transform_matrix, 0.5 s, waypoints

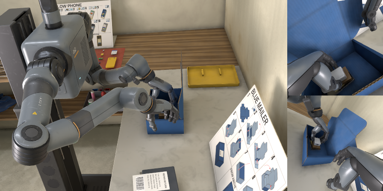R 436 -158 918, 6 7 -100, 68 73 9, 55, tips 16 11 123, 27 82 125, 6 83 124, -16 83 121. L 436 41 853, 1 -14 -99, -100 1 -1, 35, tips 16 -20 124, 26 -71 125, 6 -72 124, -15 -69 121. Base. Camera 526 -1117 1686, -13 82 -55, 99 9 -10
right matrix: -0.735 0.675 0.061 0.436 0.678 0.732 0.066 -0.158 0.000 0.090 -0.996 0.918; gripper: 0.055; thumb: 0.016 0.011 0.123; index: 0.027 0.082 0.125; middle: 0.006 0.083 0.124; ring: -0.016 0.083 0.121
left matrix: -0.008 -1.000 0.010 0.436 -0.990 0.006 -0.144 0.041 0.144 -0.011 -0.990 0.853; gripper: 0.035; thumb: 0.016 -0.020 0.124; index: 0.026 -0.071 0.125; middle: 0.006 -0.072 0.124; ring: -0.015 -0.069 0.121
base: 0.000 0.000 0.000

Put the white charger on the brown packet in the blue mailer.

right matrix: -0.735 0.675 0.061 0.436 0.678 0.732 0.066 -0.157 0.000 0.090 -0.996 0.918; index: 0.027 0.083 0.125
left matrix: -0.008 -1.000 0.010 0.436 -0.990 0.006 -0.143 0.041 0.143 -0.011 -0.990 0.852; gripper: 0.038; thumb: 0.016 -0.018 0.124; index: 0.026 -0.073 0.125; middle: 0.006 -0.074 0.124; ring: -0.015 -0.071 0.121
